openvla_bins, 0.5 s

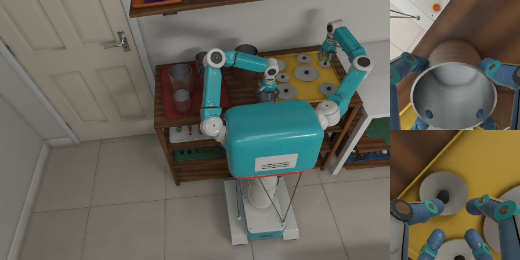R 785 -435 1710, 10 59 80, -99 11 5, 35, tips 0 -24 123, 24 0 123, 0 24 123, -24 0 123. L 398 -182 1568, 11 60 80, -99 5 10, 71, tips 0 40 122, 42 0 123, 0 -44 123, -43 0 123. Base. Camera 1267, -11 -59 -80

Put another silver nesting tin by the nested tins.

138 126 131 126 129 128 68 128 129 128 126 128 128 128 126 128 130 128 128 128 128 128 128 128 128 114 128 131 130 132 129 132 128 124 132 124 129 132 128 128 128
